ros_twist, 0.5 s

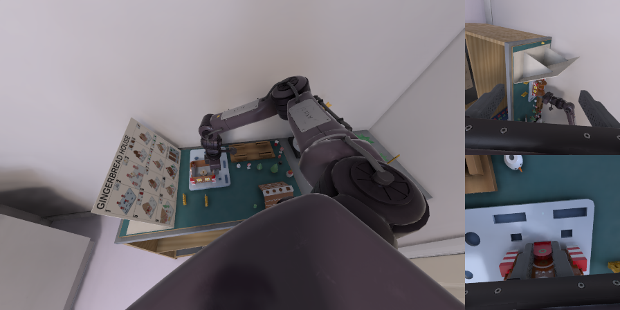R 497 -242 49, 0 0 -100, -87 50 0, 26. L 262 440 364, 66 -56 -50, 45 -23 86, 110. Base. Head -38 52. Camera 112 -45 714, 48 -38 -79, -61 -79 0

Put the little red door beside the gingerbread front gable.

right_twist: {linear: {x: 0.000, y: 0.000, z: 0.002}, angular: {x: 0.00, y: 0.00, z: 0.00}}
right_gripper: {position: 0.036}
left_twist: {linear: {x: 0.000, y: 0.000, z: 0.000}, angular: {x: 0.00, y: 0.00, z: 0.00}}
left_gripper: {position: 0.110}
cmd_vel: {linear: {x: 0.000, y: 0.000}, angular: {z: 0.000}}
head: {pan: 0.00, tilt: 0.00}
